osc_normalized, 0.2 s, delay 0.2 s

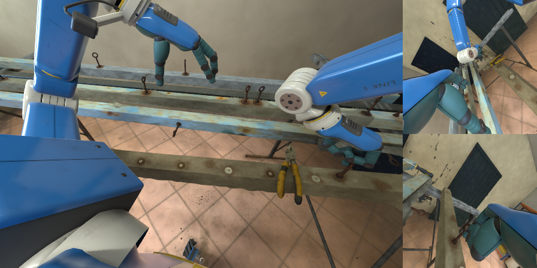R 474 -164 1192, 4 -34 -94, -16 -93 33, 0, tips 21 44 80, 17 46 124, 6 44 74. L 401 231 1341, 19 1 -98, -50 86 -9, 96, tips 15 13 123, 21 -106 124, 4 -107 125. Camera 126 43 1509, 61 33 -72, 48 -88 0

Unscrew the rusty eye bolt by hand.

[0.081, -0.058, 0.001, 0.000, 0.000, 0.000, 0.99, 0.000, 0.000, 0.000, 0.000, 0.000, 0.000, 0.000, 0.000, 0.000, -0.004, -0.011, 0.001, 0.000, 0.000, 0.000, -1.00, 0.000, 0.000, 0.000, 0.000, 0.000, 0.000, 0.000, 0.000, 0.000]
